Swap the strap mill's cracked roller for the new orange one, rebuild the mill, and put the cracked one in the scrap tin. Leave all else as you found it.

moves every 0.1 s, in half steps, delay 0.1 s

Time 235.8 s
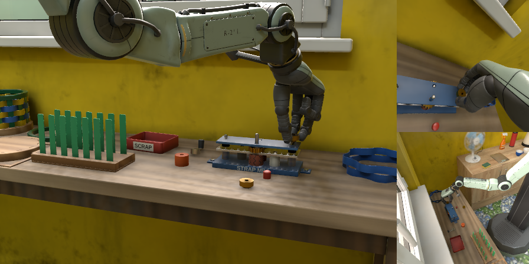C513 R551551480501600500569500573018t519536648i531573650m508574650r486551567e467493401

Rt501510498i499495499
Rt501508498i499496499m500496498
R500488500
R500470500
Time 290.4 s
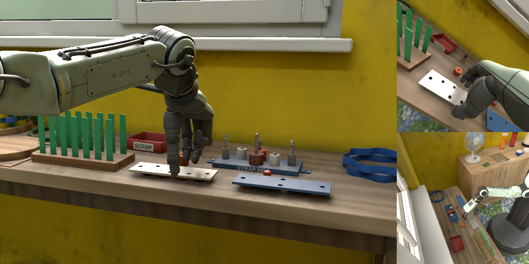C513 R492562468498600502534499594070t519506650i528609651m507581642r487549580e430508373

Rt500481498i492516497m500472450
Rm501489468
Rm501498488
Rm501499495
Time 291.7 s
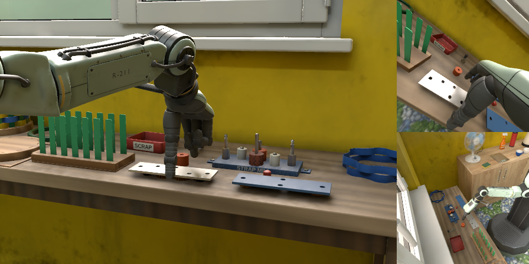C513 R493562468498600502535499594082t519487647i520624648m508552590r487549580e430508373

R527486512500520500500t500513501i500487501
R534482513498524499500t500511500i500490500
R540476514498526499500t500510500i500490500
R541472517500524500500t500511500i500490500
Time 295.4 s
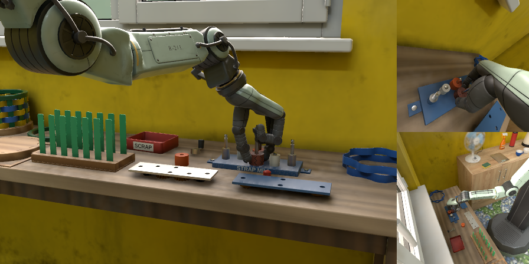C513 R532563483500600500595500530012t519534649i521579650m508552586r487548575e452499402

R500470500m500500496r500500497
R499446502m500500496r500501497
R500430500t503515496i502487497m500500496r500501497
R500420500t503517495i502486496m500500496r500501497
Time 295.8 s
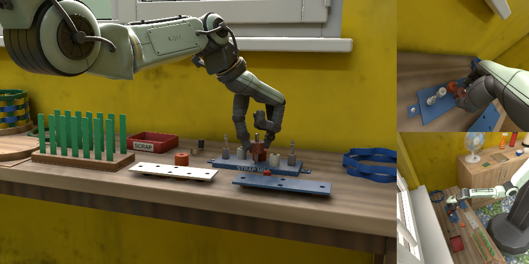C513 R532552483501600500595499531012t519534649i520579650m508552580r487549571e451499401

R499426506t503519495i502484496m500500497r500501497
R491466538t503518495m500501497
R482514572i503483495r500501498
R478546584t502514496i502485496m500502499r500502499
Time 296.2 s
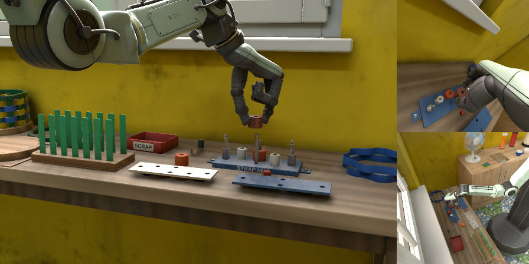C513 R530545491500600500595500530012t519535648i520579650m508553576r487550568e453496408

R478558581t503517495i503483495
R480556568
R484548560
R488542553
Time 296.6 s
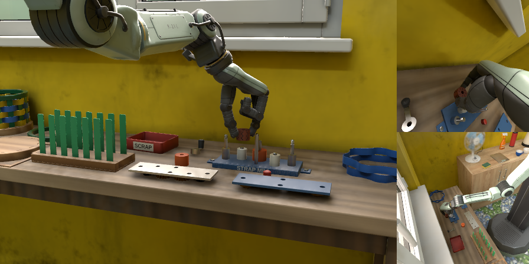C513 R526557507500600499595500530012t519535648i521579650m508554576r487552567e455488420

R487538545
R490532536
R494524520
R498516504
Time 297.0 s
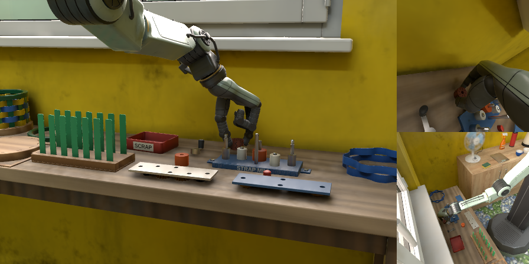C513 R524564515500600499595500531012t519535648i521579650m508554576r487552567e458481429

R499512497t503514496i502486496
R500508500t502509498i500491498
Rt502507498i500493498
hold
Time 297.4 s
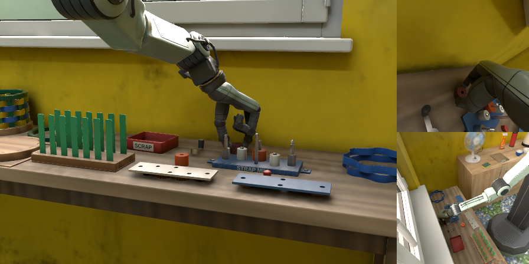C513 R524566515500600500595500530013t520535648i520579650m508554576r487552567e458480430

hold
R501500498
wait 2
Rt500504499i500496499
Rt500500501i500500501
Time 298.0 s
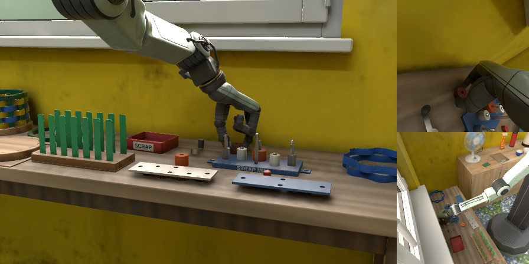C513 R524566514500600500595500530014t520534648i520580650m508554576r487552567e458480429

Rt500499500i500501500
hold
Rt500499499i500501499
Ri500501500
Rt500495500i499505500m500500501r500500501
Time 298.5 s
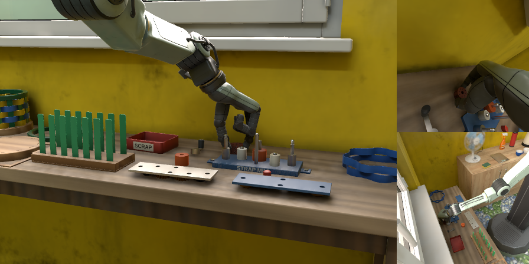C513 R524566514500600500595500530017t520532648i520582650m508554576r487552567e458480429

Rt500492500i499506500m500499506r500498505
Rm500500507r500499506
Rm500500507r500499506
Ri500501500m500499506r500499506
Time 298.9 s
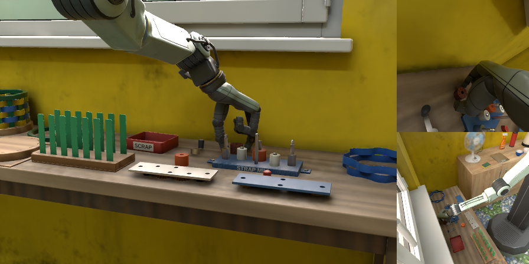C513 R524566514500600500595500530027t520525648i519588650m508554583r487551574e458480429

Rm500500503r500498505
Rm500500503r500498504
Rt500500501
hold
Rm499499502
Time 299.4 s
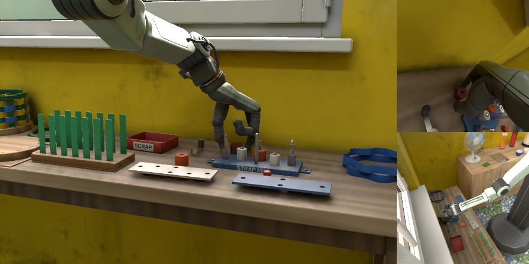C513 R524566514500600500595500530027t520524649i519588650m508553588r487548579e458480429

hold
R500488500
R500466500
R489458492
R468464479
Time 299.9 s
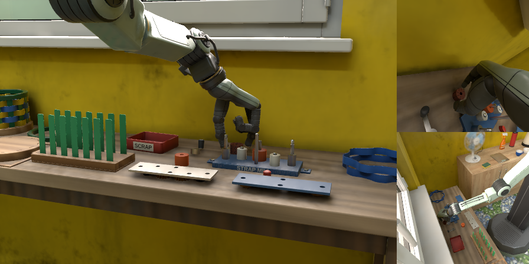C513 R524561514500600500595500530027t520524649i520588650m508552589r487548579e456484426

R453472469
R440484459
R427496450
R422502445
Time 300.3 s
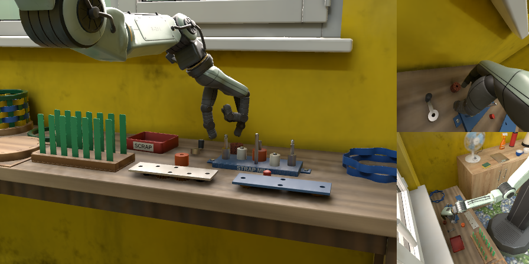C513 R513556507501600500595499530027t520524649i520588650m508552589r487548579e446495413

R422504447
R429508451
R440510459
R459508471
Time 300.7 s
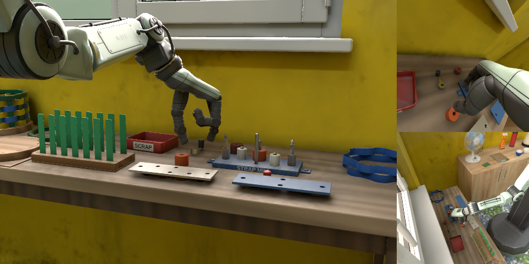C513 R496557495501600500595499530027t520524649i520588650m508552589r487548579e437502400

R474508482
R483510489
R491508495
R496506498
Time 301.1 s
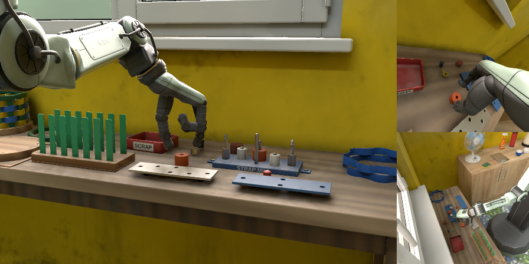C513 R491559492500600500595500530027t520524649i520588650m508552589r487548579e435504397

hold
hold
hold
R500512500
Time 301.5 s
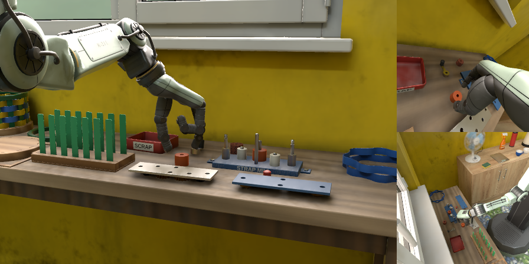C513 R491559492500600500595500530027t520524649i520588650m508552589r487548579e435504397

R500526500
R501528498
R500522500
R498516499
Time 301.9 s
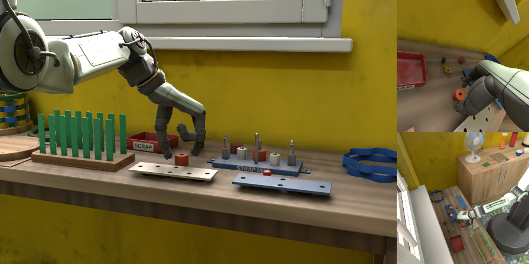C513 R491565491500600500595500530027t520524649i520588650m508552589r487548579e435504397

R498510499
R500506500
hold
hold
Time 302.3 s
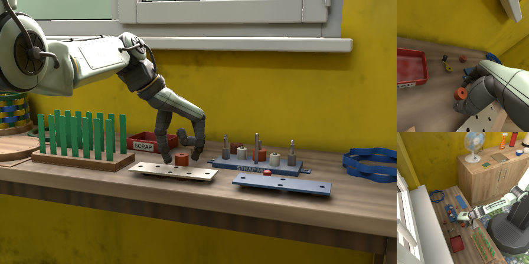C513 R491566492500600500595500530027t520524649i520588650m508552589r487548579e435504397

hold
Rt500504500i500497500
Rt500506500i500496500
Ri500496500
Rt500505500i500495500
Rt500505500i500495500
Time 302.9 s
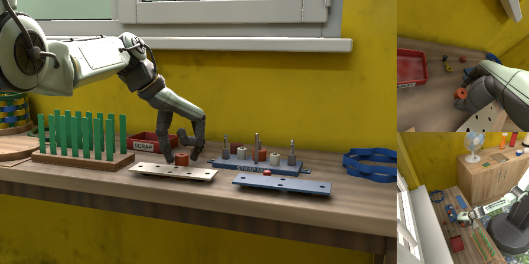C513 R491566492500600500595500530019t520531649i520584650m508552589r487548579e435504397

Rt500505500i501495500
Rt500505500i501495500
Rt500503499i500497499
Rt501509497i501490497m500500497r500501498
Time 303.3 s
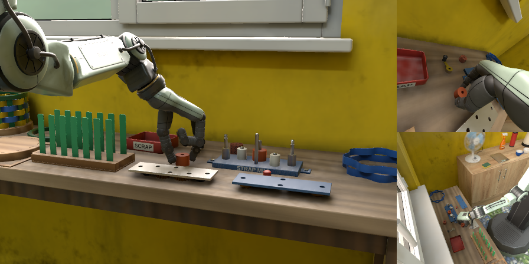C513 R491566491500600500595500530014t520534649i521581650m507552589r487548579e435504397

Rt502516495i502484496m501500496r500500496
R500494500t502518495i502484496
R500488500i502484496m500500496r500500497
R503474499m500500496r500500497
